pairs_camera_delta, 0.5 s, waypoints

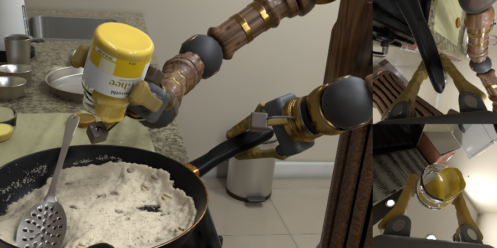R -91 -59 621, -20 -15 -97, 81 52 -25, 73. L 90 31 849, -63 29 72, -37 -93 5, 18. Camera 415, 7 -93 -36

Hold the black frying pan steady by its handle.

R: position x=+0 y=-1 z=+0 rotation rx=-2.1 ry=-1.4 rz=-11.1 grip=-10 | L: position x=+0 y=+1 z=+0 rotation rx=-0.5 ry=+0.2 rz=-0.4 grip=-18
